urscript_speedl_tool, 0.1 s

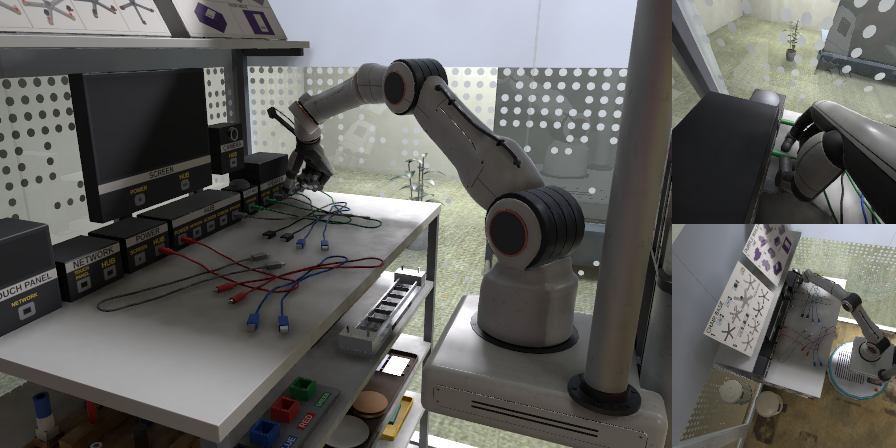R -132 397 1557, -44 90 6, 50 18 85, 0, tips 21 52 154, 26 80 158, 9 64 89, -15 61 79, -32 59 72. Base. Camera 415, 0 30 95, 100 1 0

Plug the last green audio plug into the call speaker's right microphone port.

speedl(in_tool([-0.061, -0.025, -0.119, 0.04, -0.02, -0.18]), a=5)
rq_move(248)
set_thumb([0.011, -0.036, 0.000])
set_index([-0.005, 0.044, -0.005])
set_middle([0.000, -0.005, 0.030])
set_ring([0.002, -0.017, 0.021])
set_little([-0.005, -0.009, 0.015])
set_base([0.000, 0.000, 0.00])
